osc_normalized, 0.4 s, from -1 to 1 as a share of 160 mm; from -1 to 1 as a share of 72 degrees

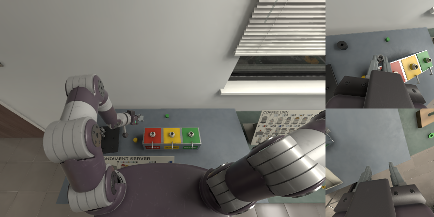R 178 -439 984, 1 -1 -100, -28 -96 0, 52. L 470 142 985, 52 -43 -73, -43 -88 22, 16. Base. Head 0 55. Camera 14 -1 1734, 57 0 -82, 0 -100 0

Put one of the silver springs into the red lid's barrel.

[0.000, 0.000, 0.000, 0.000, 0.000, 0.000, -0.11, -0.291, -0.268, -0.002, 0.057, -0.082, -0.319, 0.77, 0.000, 0.000, 0.000, 0.000, 0.000]
